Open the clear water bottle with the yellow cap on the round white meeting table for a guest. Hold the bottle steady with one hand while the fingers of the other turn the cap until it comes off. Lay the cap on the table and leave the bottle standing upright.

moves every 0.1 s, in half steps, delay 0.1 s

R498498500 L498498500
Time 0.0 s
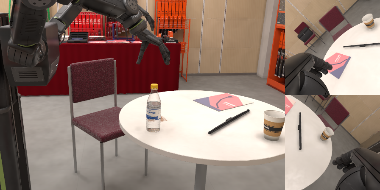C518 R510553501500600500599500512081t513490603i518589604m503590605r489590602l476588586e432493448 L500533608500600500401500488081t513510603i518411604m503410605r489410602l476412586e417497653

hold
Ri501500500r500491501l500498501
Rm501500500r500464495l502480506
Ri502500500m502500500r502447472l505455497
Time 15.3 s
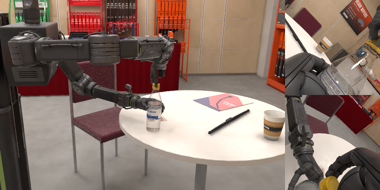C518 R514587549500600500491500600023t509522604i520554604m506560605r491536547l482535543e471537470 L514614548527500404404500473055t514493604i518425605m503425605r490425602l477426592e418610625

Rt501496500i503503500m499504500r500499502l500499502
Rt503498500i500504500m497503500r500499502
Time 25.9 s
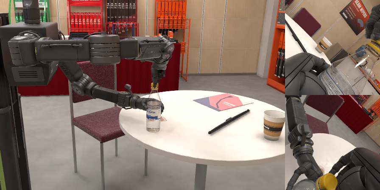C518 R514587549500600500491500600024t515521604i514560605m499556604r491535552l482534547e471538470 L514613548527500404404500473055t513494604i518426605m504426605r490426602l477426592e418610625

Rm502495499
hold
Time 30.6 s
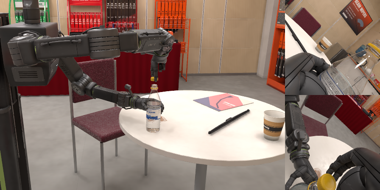C518 R514580549500600500491500600025t513519604i520558605m505556605r492536547l482535543e471533470 L514614548527500404404500473056t513495604i518427605m503427605r490426602l478426592e418610625

hold
R512498479m499494498
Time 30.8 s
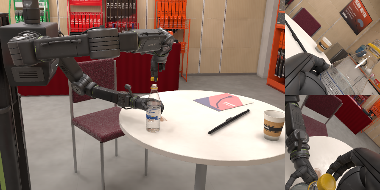C518 R514580549500600500491500600025t513520604i520558605m505556605r492536547l482535543e471533470 L514614548527500404404500473056t513495604i518427605m503427605r490426602l478426592e418610625

R529500455
R548510428
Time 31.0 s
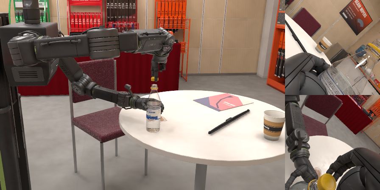C518 R516580546500600500491500600025t513520604i520558605m505556605r492536547l482535543e471534469 L514614548527500404404500473056t513495604i518427605m503427605r490426602l478426592e418610625

R559524412 Lt500475497i500513500m500506500r500503500l499500500
R562548409 Lt500492500i500504500m500502500r500501500
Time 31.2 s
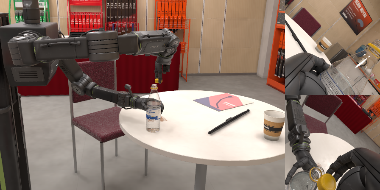C518 R522581539500600501491499600025t513520604i520558605m505556605r492536547l482535543e470536468 L514614548527500404404500473056t513495604i518427605m503426605r490426602l477426592e418610625

R555570415e505538503 Lt500501500i500499500m500499500r500499500l500499500
R546592429 Lt500501500i500499500m500499500r500499500
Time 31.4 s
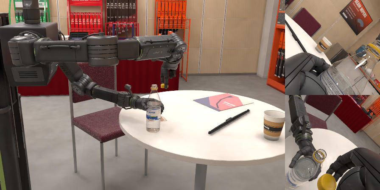C518 R527587532499600501491499600025t513520604i520558605m505556605r492536547l482535543e471540468 L514614548527500404404500473058t513497604i518426605m503426605r490426602l478426592e418610625

R537606443 Lt500501500i500498500m500498500r500498500l500498499
R528618457 Lt500501500i500497500m500497500r500497500l500497499
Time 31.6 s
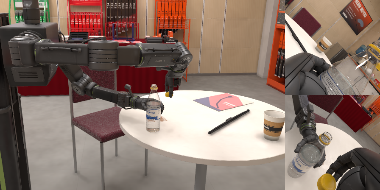C518 R531595526499600501491499600025t513520604i520558605m505556605r492536547l482535543e471544468 L514614548527500404404500473061t513498604i518425605m503425605r490425602l478425592e418610625

R520624469 Lt500505500i500495500m500494500r500494500l499495498
R512628479 Lt500510500i500490500m500490500r500490500l499491496
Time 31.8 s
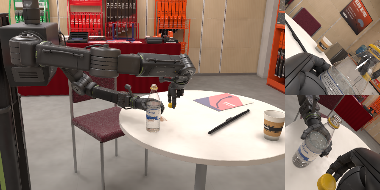C518 R533606523499600501491499600025t513520604i520558605m505556605r492536547l482535543e472550471 L514614548527500404404500473065t513500604i518422605m503422605r490422602l477422590e418610625

R507628486e503568544 Lt500512498i500490499m500488500r500488500
R504618491e503562553 Lt500507499i500492499
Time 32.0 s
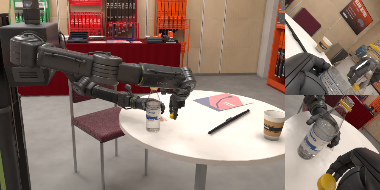C518 R534617522499600501491499600025t513520604i520558605m505556605r492536547l482535543e472556474 L514614548527500404404500473081t513508604i518415605m503414605r490414602l477418589e418610625

R501604494 Ll499494497
R500582498
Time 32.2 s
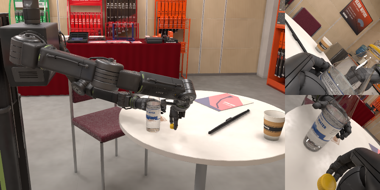C518 R535627521499600501491499600025t513520604i520558605m505556605r492536547l482535543e472561478 L514614548527500404404500473081t513511603i518411604m503410605r490410602l477416588e418610625

R498564498
R496546501
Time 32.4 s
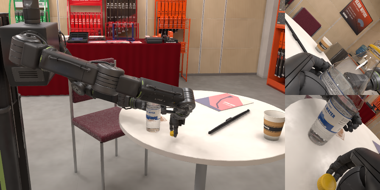C518 R535633521499600501491499600025t513520604i520558605m505556605r492536547l482535543e472565482 L514614548527500404404500473081t513511603i518411604m503410605r490410602l476412586e418610625

R496532501
R497518503
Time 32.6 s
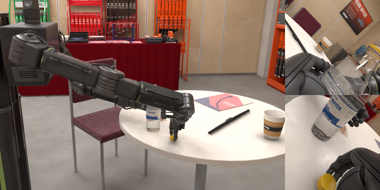C518 R535636521499600501491499600025t513520604i520558605m505556605r492536547l482535543e472567485 L514614548527500404404500473081t513511603i518411604m503410605r490410602l476412586e418610625

R496510501
R496504501m501495499
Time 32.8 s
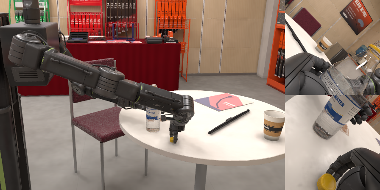C518 R535638521499600500491499600025t513520604i520558605m505556605r492536547l482535543e472568487 L514614548527500404404500473081t513511603i518411604m503410605r490410602l476412586e418610625

hold
hold
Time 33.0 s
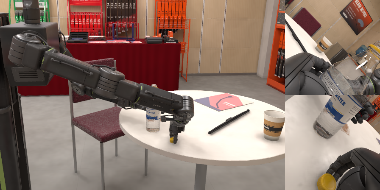C518 R535638521500600500491500600025t513520604i520559605m505556605r492536547l482535543e472569487 L514614548527500404404500473081t513511603i518411604m503410605r490410602l476412586e418610625

hold
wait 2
Rt500506499i500497499m500497499 L495498513
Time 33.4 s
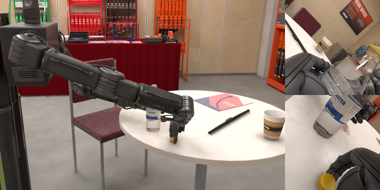C518 R535638521500600500491500600025t513520604i520558605m506556605r492536547l482535543e472569487 L514614548527500404404500473081t513511603i518411604m503410605r490410602l476412586e418610625

Rt500501500i500499500m500499500 L491498526
Rt500499500i500501500m500501500 L487498544
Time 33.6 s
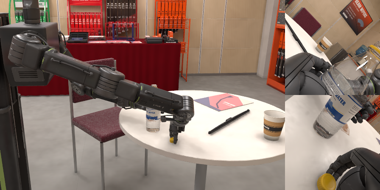C518 R535638521500600500491500600026t513519604i520559605m506557605r492536547l482535543e472569487 L513614550527500404404500473081t513511603i518411604m503410605r490410602l476412586e417610626

R496496501t500499500i500502500m500502500 L485494554
R496488501t500498500i500503500m500503500 L484492561
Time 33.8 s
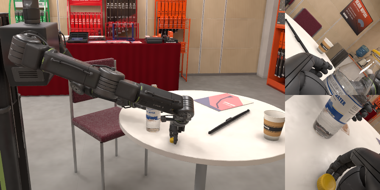C518 R535638521500600500491500600028t513518604i520560605m506558605r492536547l482535543e472569487 L512613554527500404404500473081t513511603i518411604m503410605r490410602l476412586e415609629

R496476501t500497500i500503500m500503500 L482492561
R494458499t500492500i500508500m500510500r500499503l500498502 L482490561
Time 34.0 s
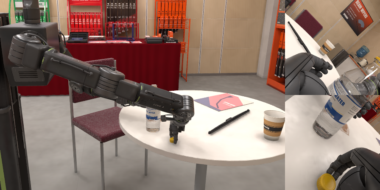C518 R535637521500600500491500600031t512517604i520562605m506560605r492536547l482535543e472568486 L511613560527500404404500473081t513511603i518411604m503410605r490410602l476412586e413609633

R491440498t500487500i500512500m500514500l500499502 L482486559e479486543
R488420492t500488500i500512500m500513500r500498506l501499505 L482482559
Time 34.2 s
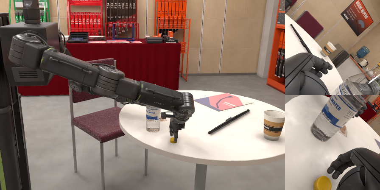C518 R535632521500600500491500600045t512510605i520569606m506568606r492535549l481534544e472565481 L509612565527500404404500473081t513511603i518411604m503410605r490410602l476412586e410608637

R487406488i500507500l500500503e497442439 L482478557
R482400481t500497500r500500503 L485476552
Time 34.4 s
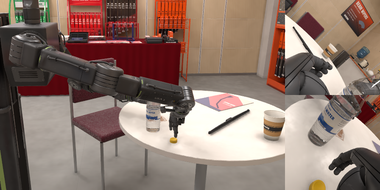C518 R534625520500600500491500600058t512504605i520575606m506574605r492534553l482534547e471560475 L508610570527500404404500473081t513511603i518411604m503410605r490410602l476412586e409606641

R478402476r500500502l500500501 L487476544
R478416476r500500502l501499503 L491478533
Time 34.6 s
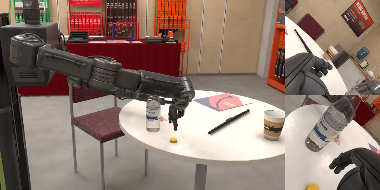C518 R533616518500600500491500600060t512503605i520575606m506575605r492534554l482534548e470555469 L507608574527500404404500473081t513511603i518411604m503410605r490410602l476412586e407604644

R481436479 L493482524
R487462486l500500501 L495488513
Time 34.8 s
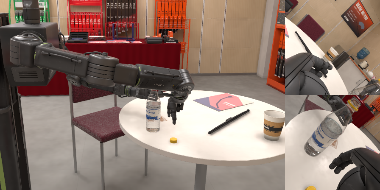C518 R531610516500600500491500600060t512503605i520575606m506575605r492534555l482533550e469552465 L506607576527500404404500473081t513511603i518411604m503410605r490410602l476412586e406603646

hold
hold
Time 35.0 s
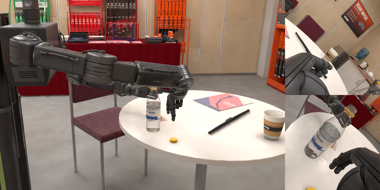C518 R530608515500600500491500600060t512503605i520575606m506575605r492534555l482533550e469551463 L506606577527500404404500473081t513511603i518411604m503410605r490410602l476412586e406602647

L498498500
hold
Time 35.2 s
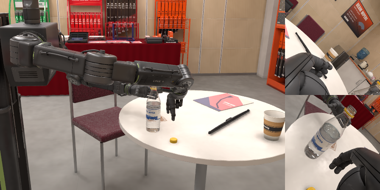C518 R530608515500600500491500600060t512503605i520575606m506575605r492534555l482533550e469551463 L506606577527500404404500473081t513511603i518411604m503410605r490410602l476412586e406602647

hold
hold
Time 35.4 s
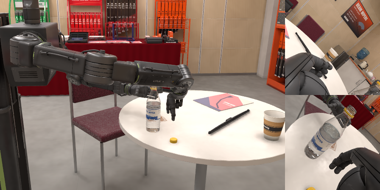C518 R530608515500600500491500600060t512503605i520575606m506575605r492534555l482533550e469551463 L506606577527500404404500473081t513511603i518411604m503410605r490410602l476412586e406602647

hold
hold
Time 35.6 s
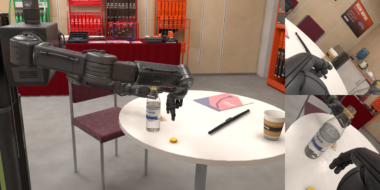C518 R530608515500600500491500600060t512503605i520575606m506575605r492534555l482533550e469551464 L506606577527500404404500473081t513511603i518411604m503410605r490410602l476412586e406602647

hold
hold
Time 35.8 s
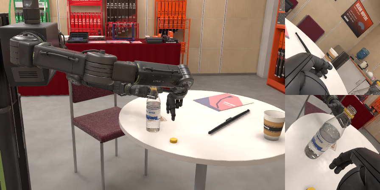C518 R530608515500600500491500600060t512503605i520575606m506575605r492534555l482533550e469551464 L506606577527500404404500473081t513511603i518411604m503410605r490410602l476412586e406602647

done
